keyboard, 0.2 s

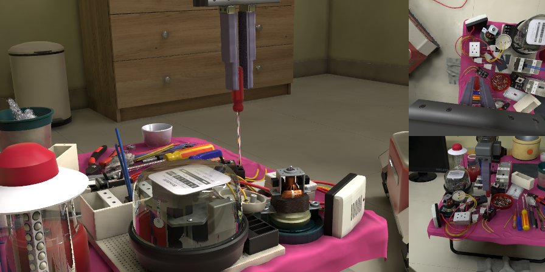R 51 132 777, 1 100 0, -88 1 -48, 15. Camera 307, -1 27 96, 100 3 0

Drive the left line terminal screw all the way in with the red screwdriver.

> a1 r3 x9
